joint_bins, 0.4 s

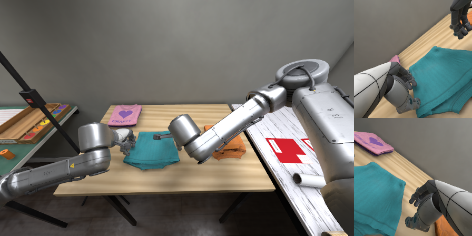R joints 92 41 -102 136 45 -87 127, 515 -24 85, 0 -1 -100, 100 -8 0, 36, tips 14 25 134, 25 76 135, 6 78 135, -11 78 131. L joints 33 58 -48 144 29 -91 71, 504 205 69, 0 -1 -100, -100 9 0, 30, tips 15 -27 134, 24 -74 135, 6 -73 135, -11 -74 131. Torso joints 632. Base. Camera 140 -1 560, 76 -2 -65, -3 -100 0

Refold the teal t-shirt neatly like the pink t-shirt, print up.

125 121 123 127 112 140 111 65 129 133 128 128 125 128 128 126 128 128 127 128 119 124 130 127 120 128 123 74 128 128 128 128 128 128 128 128 128 128 128 128 127 128 128 128
